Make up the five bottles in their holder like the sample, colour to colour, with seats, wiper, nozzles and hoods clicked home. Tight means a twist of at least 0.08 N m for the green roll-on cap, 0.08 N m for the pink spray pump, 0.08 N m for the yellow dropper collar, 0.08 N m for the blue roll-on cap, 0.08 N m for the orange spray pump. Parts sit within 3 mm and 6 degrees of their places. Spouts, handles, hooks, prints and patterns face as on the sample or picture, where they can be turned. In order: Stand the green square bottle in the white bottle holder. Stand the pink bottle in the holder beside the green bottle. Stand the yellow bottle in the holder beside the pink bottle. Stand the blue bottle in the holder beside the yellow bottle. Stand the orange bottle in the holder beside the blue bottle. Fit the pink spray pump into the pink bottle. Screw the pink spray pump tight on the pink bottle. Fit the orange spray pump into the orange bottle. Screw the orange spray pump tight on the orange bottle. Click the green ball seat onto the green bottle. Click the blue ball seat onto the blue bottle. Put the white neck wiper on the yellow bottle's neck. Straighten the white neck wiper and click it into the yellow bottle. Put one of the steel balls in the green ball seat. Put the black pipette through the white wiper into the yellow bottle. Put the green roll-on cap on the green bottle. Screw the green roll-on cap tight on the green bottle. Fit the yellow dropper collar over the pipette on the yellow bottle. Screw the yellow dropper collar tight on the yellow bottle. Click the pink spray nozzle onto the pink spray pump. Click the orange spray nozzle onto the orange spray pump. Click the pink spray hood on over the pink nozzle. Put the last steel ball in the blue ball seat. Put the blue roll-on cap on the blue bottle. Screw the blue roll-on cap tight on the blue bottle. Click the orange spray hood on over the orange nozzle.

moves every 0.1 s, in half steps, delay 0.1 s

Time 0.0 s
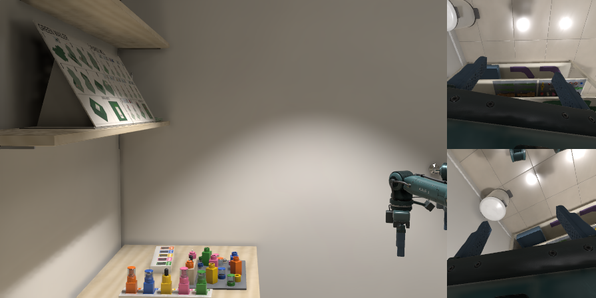C504 R702605702500600500472500404110e749564760 L640606648500600500470500405110e675563582

hold
R500498500 L500498500
R500490500e500490500 L500490500e500490500
R500478500e500478500 L500478500e500478500
R500468500e500468500 L500468500e500468500
R500462500e500462500 L500462500e500462500
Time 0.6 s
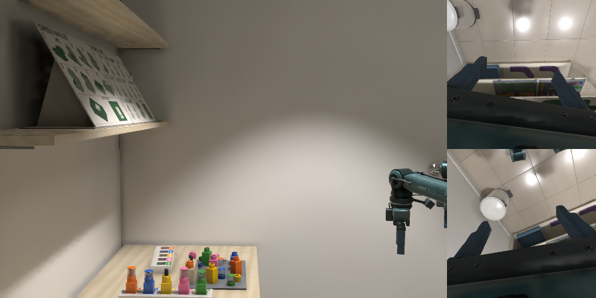C504 R702603702500600500472500404110e749562760 L640603648500600500470500405110e675561582

R500454500e501456498 L500454500e501458503
R500450500e501456498 L500450500e501458503
R500454500e498460499 L500454500e501458503
R500458500e498460499 L500458500e500460500
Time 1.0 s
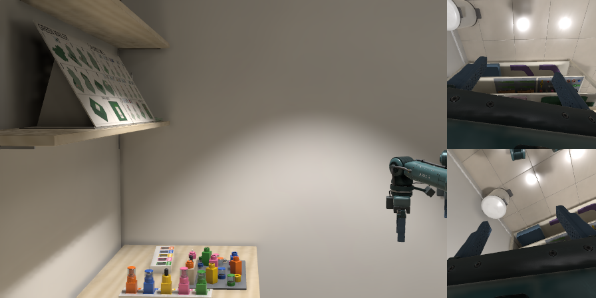C504 R702593702500600500472500404110e749553759 L640593648500600500470500405110e676552583

R500464500e500460500 L500464500e498462499
R500462500e500460500 L500464500e498460499
R500460500e500460500 L500460500e500458500
R500460500e500460500 L500460500e500458500
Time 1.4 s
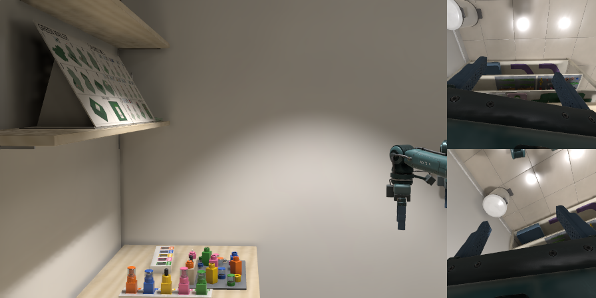C504 R702584702500600500472500404110e749544759 L640585648500600500470500405110e676543583

R500460500e500460500 L500458500e500460500
R500460500e500460500 L500460500e500460500
R500460500e500460500 L500460500e500460500
R500462500e500460500 L500462500e500460500
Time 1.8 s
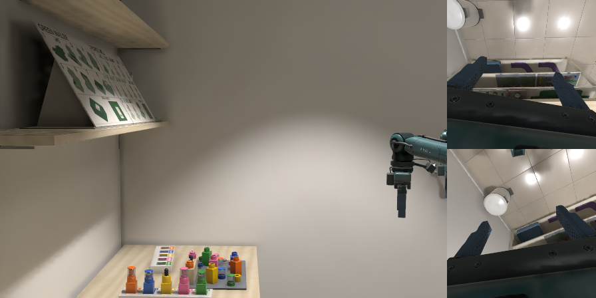C504 R702575702500600500472500404110e749535759 L640575648500600500470500405110e676534583

R500460500e500460500 L500460500e500460500
R500460500e500460500 L500460500e500460500
R500458500e500460500 L500460500e500460500
R500462500e500460500 L500462500e500462500
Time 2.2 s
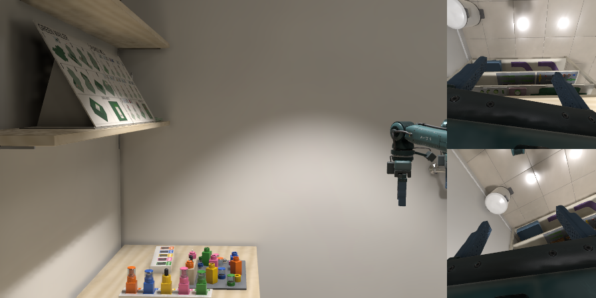C504 R702566702500600500472500404110e749526759 L640567648500600500470500405110e676525583

R500460500e500460500 L500460500e500460500
R500462500e500460500 L500462500e500460500
R500462500e500462500 L500462500e500460500
R500462500e500460500 L500460500e500460500
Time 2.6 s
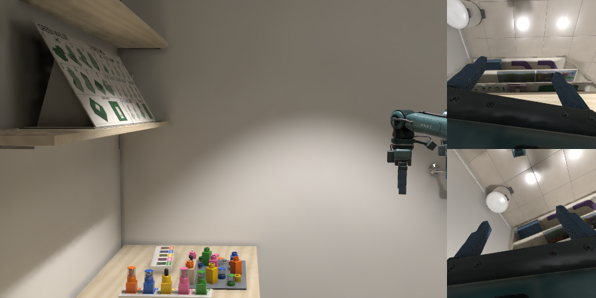C504 R702557702500600500472500404110e749518759 L640558648500600500470500405110e676517583

R500464500e499462502 L500464500e499462497
R500472500e499462502 L500472500e497464497
R500482500e501474503 L500484500e499474497
L500494500
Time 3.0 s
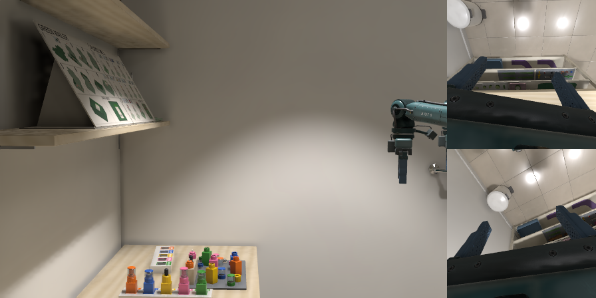C504 R702550702500600500472500404110e749509760 L640550648500600500470500405110e675508582

hold
hold
hold
L500498500
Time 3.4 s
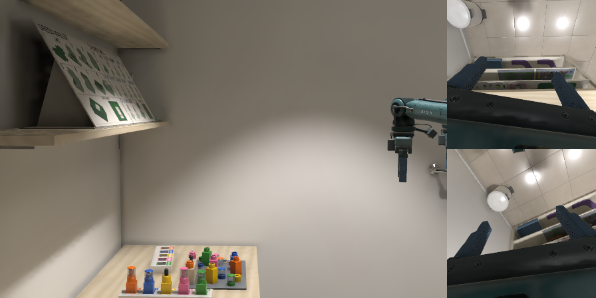C504 R702549702500600500472500404110e749508760 L640550648500600500470500405110e675507582

hold
B505499503
B513497508
B523495513
B532493518
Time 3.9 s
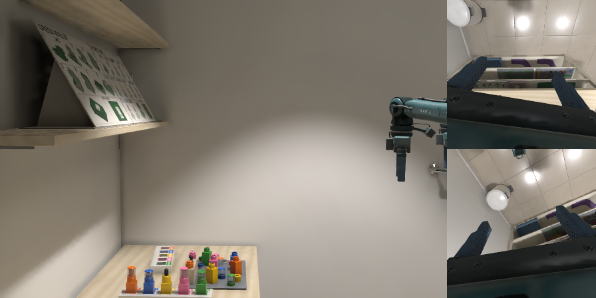C504 R698549703500600500473500404110e745508761 L637549647499600500472500404110e674507583

B541491523
B547489527
B554488531
B559488534
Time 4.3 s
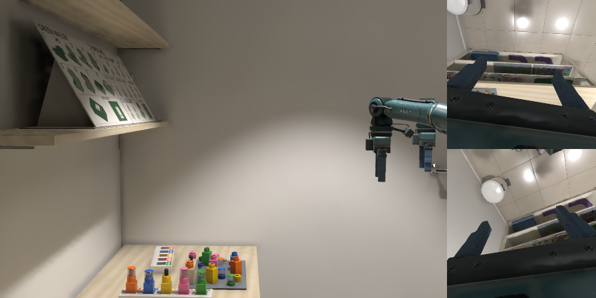C504 R677549707500600500480500402110e722508767 L620550647499600500479500402110e663507585

B563488536
B566487538
B567486538
B566486538
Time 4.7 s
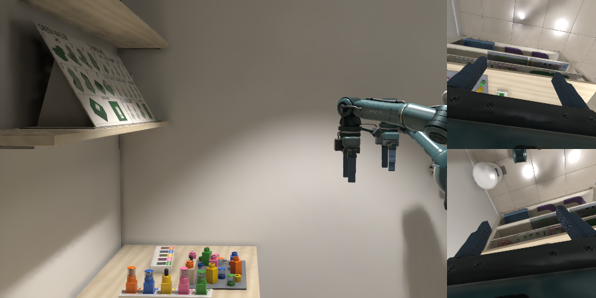C504 R645549710500600500491500400110e684508775 L595550644500600500490500401110e645507587

B565487537
B562488536
B557488533
B552489530
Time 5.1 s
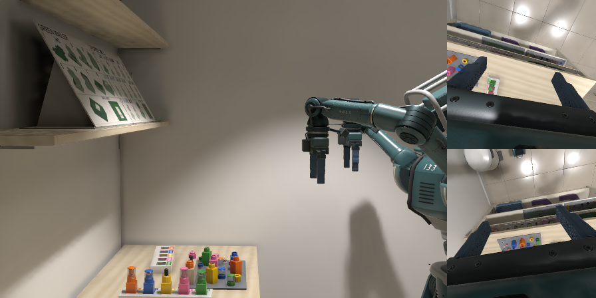C504 R612549709500600500503500400110e644508778 L570550638500600500501500400110e626507587

B546490526
B539491523
B531493518
B521495512
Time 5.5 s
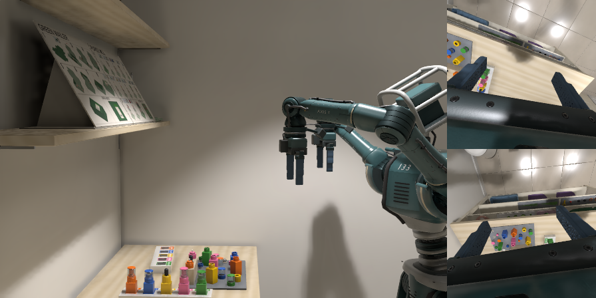C504 R590549706500600500510500401110e614508777 L553550632500600500509500400110e613507586

B512497507
hold
B501500501
B502499502
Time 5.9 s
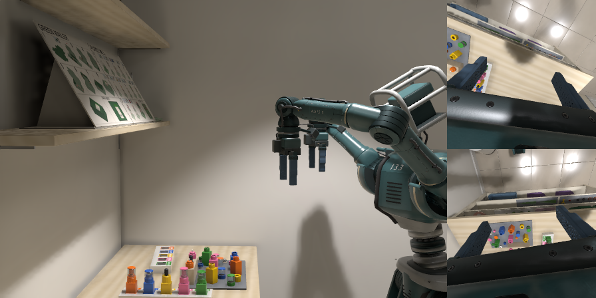C504 R585549706500600500512500401110e605508777 L550550631500600500511500401110e609507585

B504497504
B505496506
B507495507
B508494508
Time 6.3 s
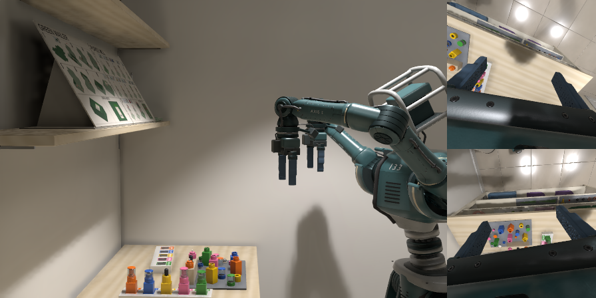C504 R583549706500600500513500401110e603508777 L549550630500600500512500401110e608507585

B508494508
B508494509
B508494509
B508495508
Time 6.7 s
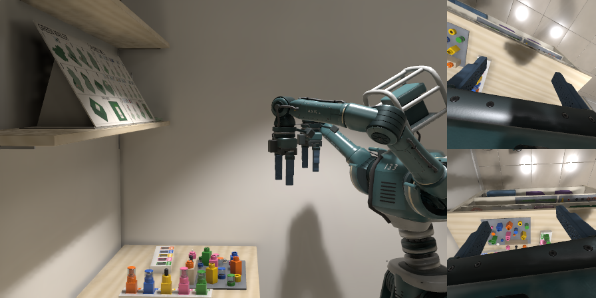C504 R579549705500600500516500401110e597508777 L546550629500600500515500401110e607507586

B507495508
B507495507
B506496506
B504497505
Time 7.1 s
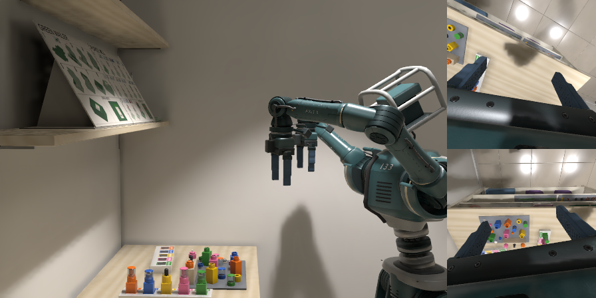C504 R575549705500600500518500402110e591508778 L544550629500600500517500401110e606507586

B503498504
hold
hold
hold
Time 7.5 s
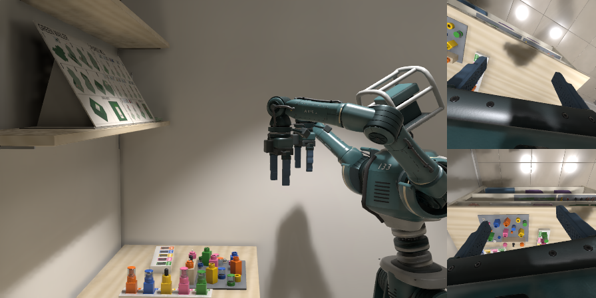C504 R573549705500600500519500402110e588508777 L543550628500600500518500402110e605507586

hold
hold
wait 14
R480516514500506500460
R460534528501514498460
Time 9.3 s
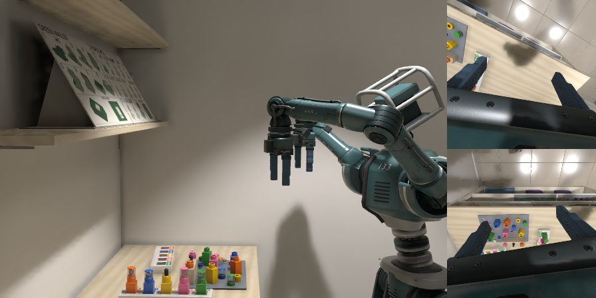C504 R573549705500600500519500402108e588508777 L543550628500600500518500402110e605507586

R447548538501532496460
R442552540501550496460
R447548538500558496460e501522520
R453540534500562496500e504516517
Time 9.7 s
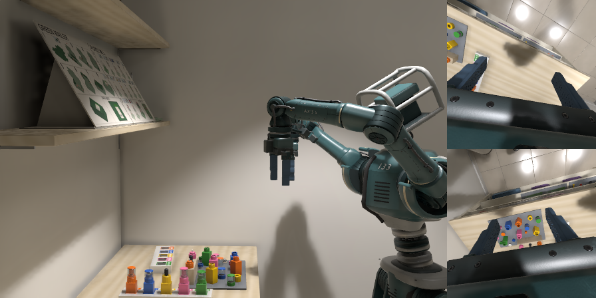C504 R561559713503600500490500400072e586514782 L543550628500600500518500402110e605507586

R456536531499562497500e503516514
R457538529499562497500e501518515
R457538529497562497500e500518513
R459536529497560497500e501518513
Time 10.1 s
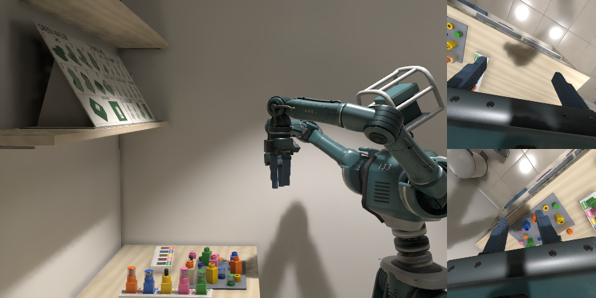C504 R551568719505600497446500416046e587518785 L543550628500600500518500402110e605507586

R458536531497560497500e501518513
R456538531497562497500e501518513
R457538529496562499500e502516511
R457536529496562499500e500520511
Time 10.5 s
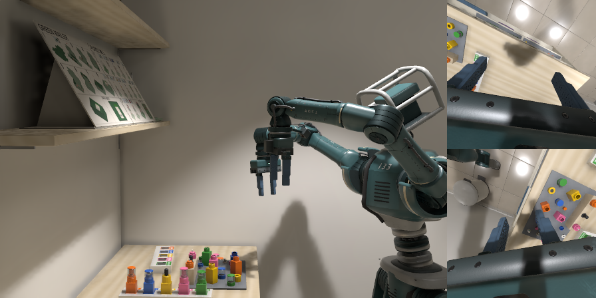C504 R542576726506599491414500450046e587522788 L543550628500600500518500402110e605507586

R459536529494560500500e499530515
R459536529496560500500e502532518
R459536529496562500500e501526513
R457536529496562500500e500524511
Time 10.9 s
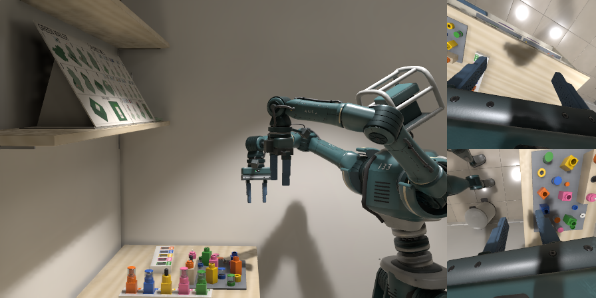C504 R533584732501599486400500494046e587528791 L543550628500600500518500402110e605507586

R457538529495562502500e500528511
R457538529495562502500
R458536531495562502500
R456536531496562505500
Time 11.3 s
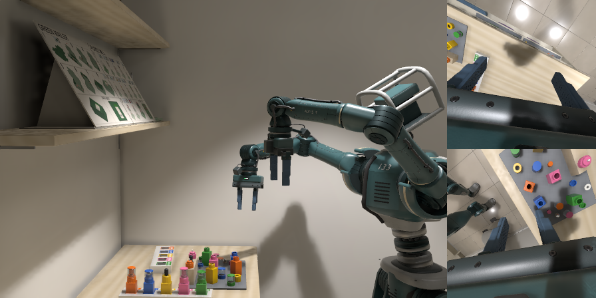C504 R523592739493598483408501540046e587533793 L543550628500600500518500402110e605507587

R457536529496562505500e495518502
R457536529496562505500e493520502
R456536531498562506500
R458534531498562506500
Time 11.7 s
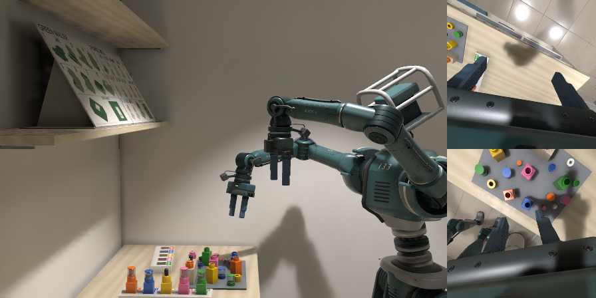C504 R514600745483597485436500577046e586537794 L543550628500600500518500402110e605507586

R459534529498562506500
R457534529498562506500e483518489
R455534530500562506500
R454534532500562506500
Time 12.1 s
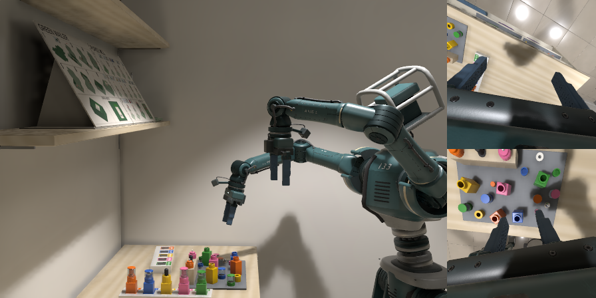C504 R504607752474596494479500598046e583540792 L543550628500600500518500402110e605507586

R452534531500562506500
R451536535502560507500
R447536538502550505500
R448536536500538504500
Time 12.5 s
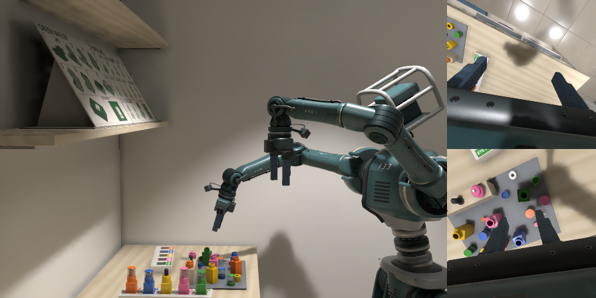C504 R493615759471595507523500597046e576542786 L543550628500600500518500402110e605507586

R455530530501524503500
R466522523501510503500
R482512513
hold
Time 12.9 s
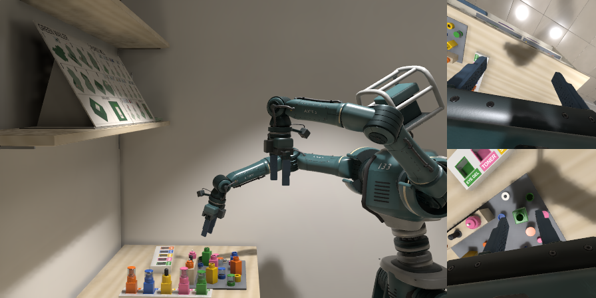C504 R484621765471595512538500592046e570547778 L543550628500600500518500402110e605507586

hold
R500498500
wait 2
R502500501
R507500505500502500500 B502500501
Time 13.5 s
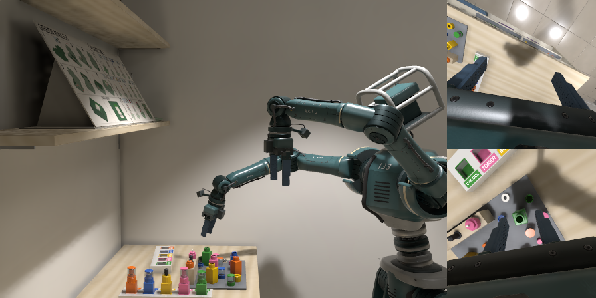C504 R484621765470595512538500593046e570548778 L543550628500600500518500402110e605507586

R512500507 B504499503
R517500511 B507499505
R524502515501502498500 B509499506
R530500518 B510499507
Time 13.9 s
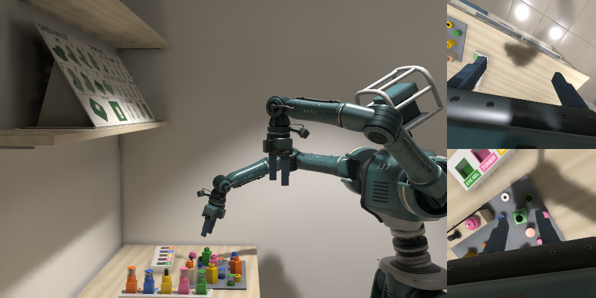C504 R484621765470595512538500593046e569547780 L542550627500600500518500402110e604507586

R533500519500504500500 B512498508
R538500523 B513498509
R540502524500504500500 B514498510
R542502524500504500500e532490534 B515498511
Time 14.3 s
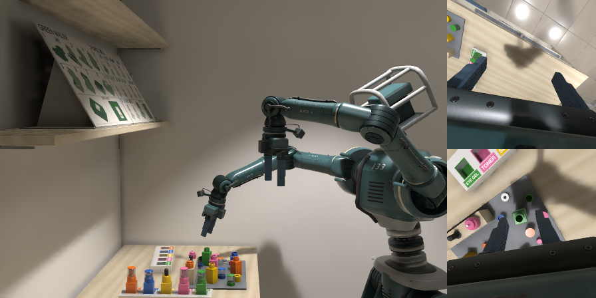C504 R484621765470595512538500593046e567546784 L538550624500600500521500402110e601507584

R544500525500504500500 B516497511
R544500525499504497500 B515497510
R544502525499504497500 B515498510
R542500524500504500500 B515498510
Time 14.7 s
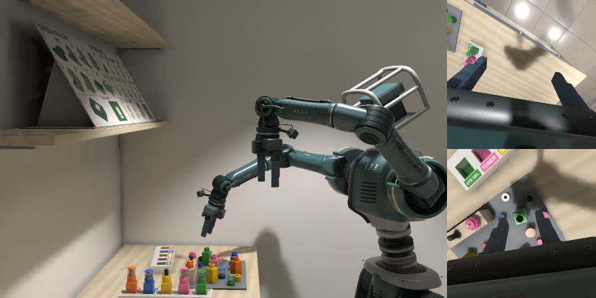C504 R484621765471595512537500593046e565545789 L533550620500600500524500403110e598507583

R537498520500504500500 B514498510
R535500520500504500500 B512498509
R532502518500504500500 B511499508
R526500516 B510499507
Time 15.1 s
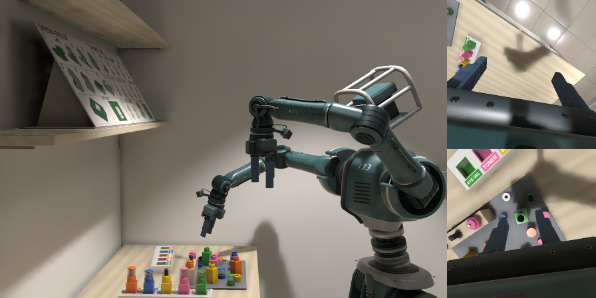C504 R484621765471595512538500593046e563546793 L529550616500600500527500404110e595507580

R521498512500502500500 B508499505
R516500508 B505499504
R511500506 B503499502
R507500505
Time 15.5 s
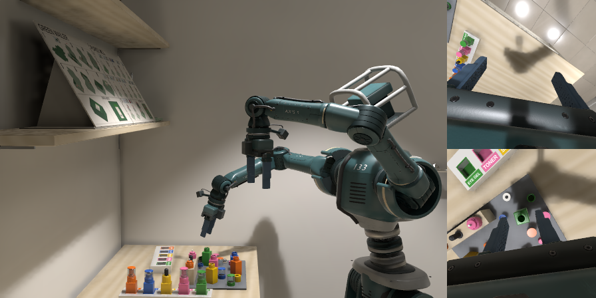C504 R484621764471595512538500593046e562548795 L527550614500600500529500404110e593507579

R504500506500502500500 B501499501
R507500505 B502498503
R511500504500502500500 B503497504
R516500504 B504495505
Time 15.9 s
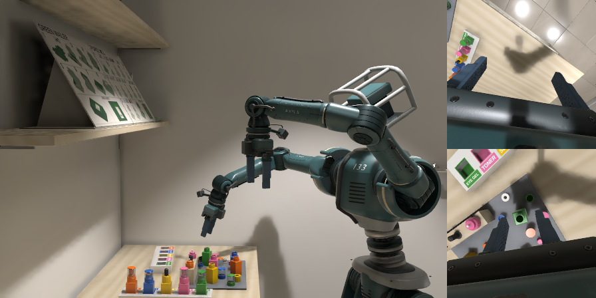C504 R484621765470595512538500593046e562548796 L526550613500600500529500404110e593507579

R522500504500504500500 B504494507
R525500507 B505492509
R529500507501504498500 B506491510
R533500508501504498500 B508490511
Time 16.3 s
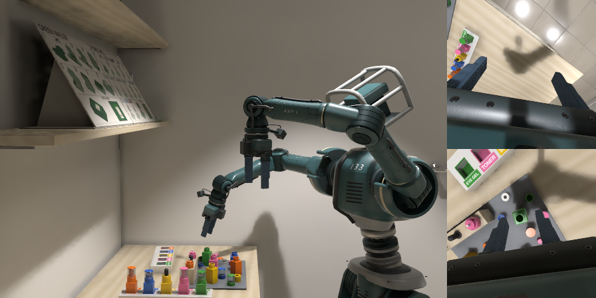C504 R484621765470595512538500593046e561550799 L525550613500600500531500405110e592507580

R535502509500504500500 B508490512
R538502508500506500500 B509489513
R540500509500506500500 B509488514
R541500509500506500500 B509487514
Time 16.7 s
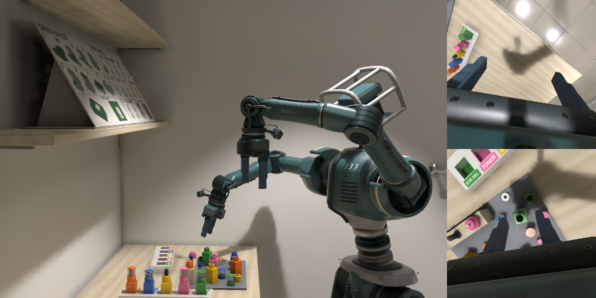C504 R484621765471595512538500592046e559553803 L523550613500600500534500406110e591507582

R543500510500506500500 B509487514
R545500511500506500500 B510487515
R543500510498506499500e540526513 B510487515
R541500509501506498500e536528512 B509487515
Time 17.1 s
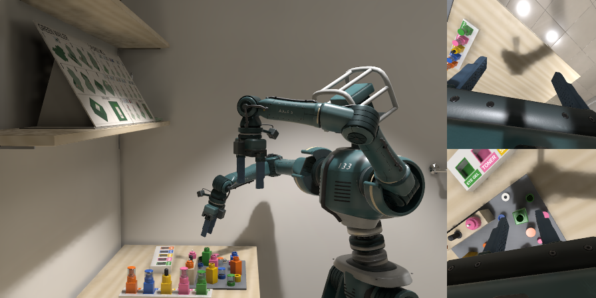C504 R485621765470595512538500592046e556557808 L520550612500600500538500408110e590507585

R541502509501506498500e536524512 B509488514
R541500511500506500500 B509488513
R539500510 B508489513
R533500508500504500500 B508489512
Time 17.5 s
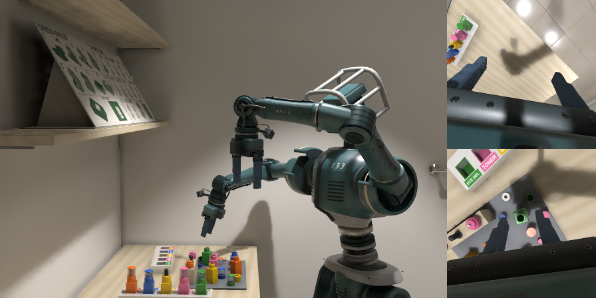C504 R484621765471595512538500592046e553562811 L518550611500600500542500409110e588507587

R532500506500506500500 B507490511
R528500506 B506491510
R525500507500502500500 B505493508
R522500504501504498500 B505494507
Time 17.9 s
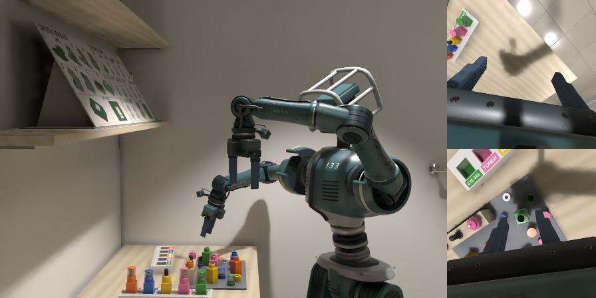C504 R484621765470595512538500593046e551565814 L516550610500600500546500411110e587507589

R516500502 B504495506
R510500502 B503496504
R507500503
hold
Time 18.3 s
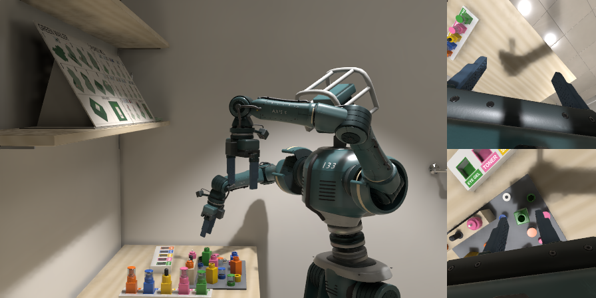C504 R484621765471595512538500593046e550566814 L515550610500600500547500412110e587507589

hold
hold
hold
R501514496495498490500
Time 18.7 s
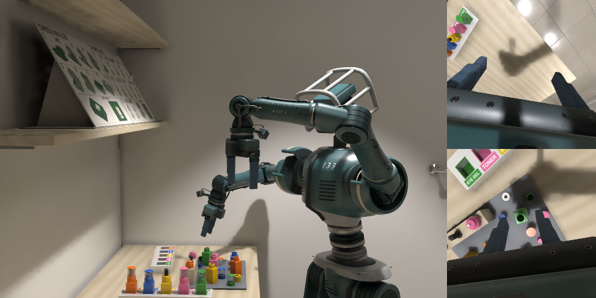C504 R484621765471595512538500593046e550567814 L515550610500600500547500412110e586507590

R503528493490494477500e477478498
R503532493487492472500e468470494
R503530493490492470500e464474493
R503528493491494473500e463478490
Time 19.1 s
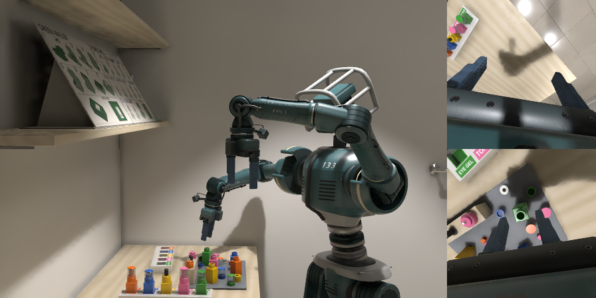C504 R485626764484599506534500594046e546563814 L515550610500600500547500412110e586507590

R502524494493496478500
R501516496496498488500
hold
hold
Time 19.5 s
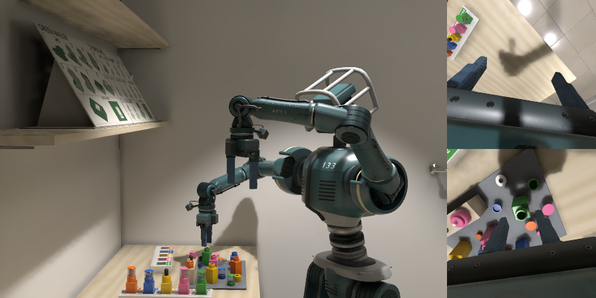C504 R485631762500600500531500595046e539559812 L515550610500600500547500412110e586507590

hold
R502518501500498500500
R502538501
R500542500
R500538500e484488496
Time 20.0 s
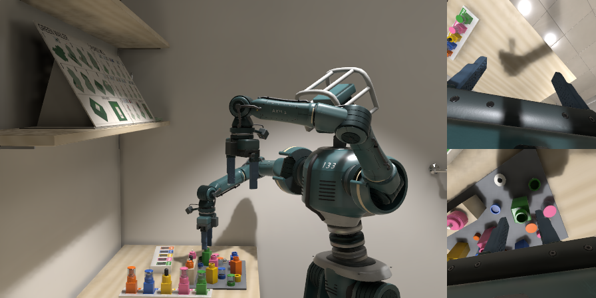C504 R485635762500600500530500595046e538559811 L515550610500600500547500412110e586507590

R500528500e485488494
R500520500
R500510500
hold
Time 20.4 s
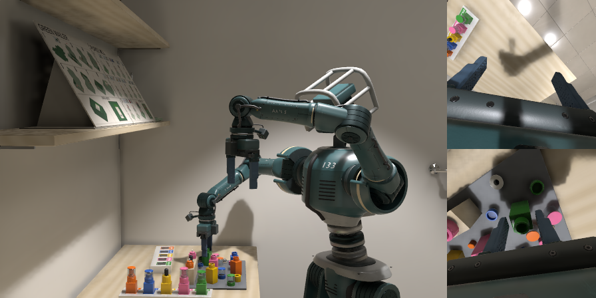C504 R485642762500600500530500595046e535557810 L515550610500600500547500412110e586507589

hold
R500500500500500500480
hold
hold
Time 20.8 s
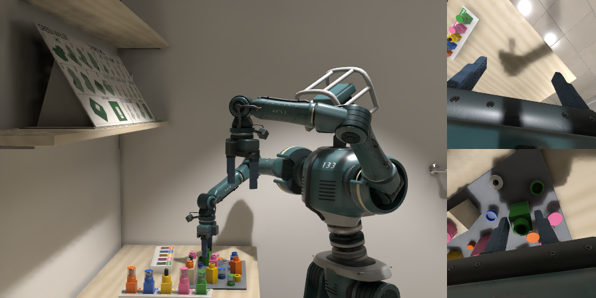C504 R485642762500600500530500595039e535557810 L515550610500600500547500412110e586507589

hold
hold
hold
R498496499
R491476496
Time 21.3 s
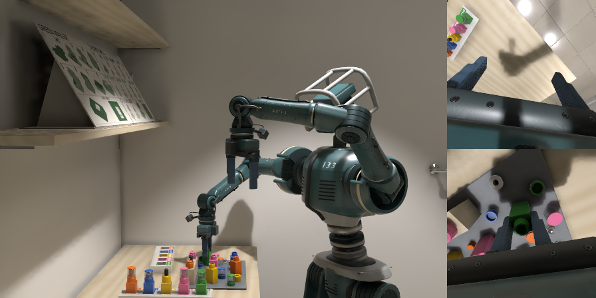C504 R485642762500600500530500595030e535557810 L515550610500600500547500412110e586507589

R479456494
R449458487500492500500
R419470478500482500500
R402480471500476500500
